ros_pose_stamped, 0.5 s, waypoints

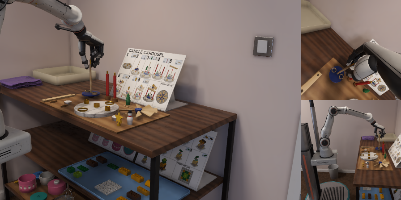R 736 91 188, 5 0 -100, 100 1 5, 26, tips 21 43 176, 34 90 178, 9 90 178, -14 57 94, -30 55 85. Base. Camera -521 -1034 456, 83 49 -27, 51 -86 3
pose: {position: {x: 0.7362, y: 0.0910, z: 0.1884}, orientation: {x: 0.705, y: 0.709, z: 0.016, w: 0.018}}
gripper: {position: 0.0256}
thumb: {thumb_x: 0.0214, thumb_y: 0.0433, thumb_z: 0.1763}
index: {index_x: 0.0339, index_y: 0.0900, index_z: 0.1780}
middle: {middle_x: 0.0088, middle_y: 0.0904, middle_z: 0.1776}
ring: {ring_x: -0.0140, ring_y: 0.0572, ring_z: 0.0936}
little: {little_x: -0.0304, little_y: 0.0554, little_z: 0.0848}
base: {forward: 0.0000, left: 0.0000, turn_left: 0.000}

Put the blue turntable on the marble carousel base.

pose: {position: {x: 0.7372, y: 0.0908, z: 0.1779}, orientation: {x: 0.705, y: 0.709, z: 0.016, w: 0.018}}
gripper: {position: 0.0210}
thumb: {thumb_x: 0.0214, thumb_y: 0.0463, thumb_z: 0.1763}
index: {index_x: 0.0339, index_y: 0.0860, index_z: 0.1780}
middle: {middle_x: 0.0088, middle_y: 0.0874, middle_z: 0.1776}
ring: {ring_x: -0.0149, ring_y: 0.0572, ring_z: 0.0938}
little: {little_x: -0.0295, little_y: 0.0554, little_z: 0.0844}
base: {forward: 0.0001, left: 0.0001, turn_left: 0.000}
